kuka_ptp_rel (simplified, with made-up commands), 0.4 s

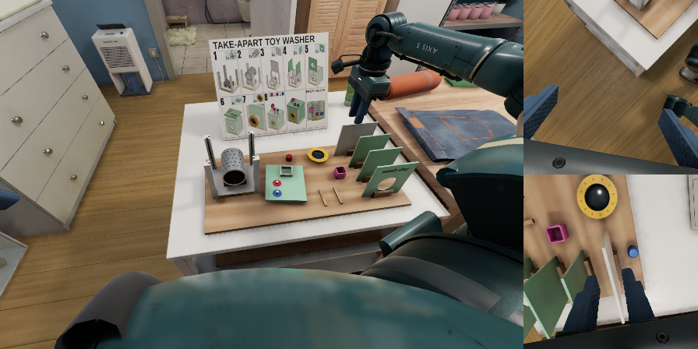R joints 89 75 -90 77 -89 91 -68, 440 -531 158, -4 2 -100, 94 -35 -4, 26. L joints 129 53 -104 119 -69 74 -16, 412 154 339, 26 -25 -93, -96 -19 -22, 110. Torso joints 371. Base. Head -29 49. Camera 98 -38 524, 57 -32 -75, -48 -88 0

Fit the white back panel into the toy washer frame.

R: PTP_REL {A1 -0.21, A2 -0.02, A3 -0.06, A4 -0.01, A5 0.00, A6 -0.26, A7 0.00}
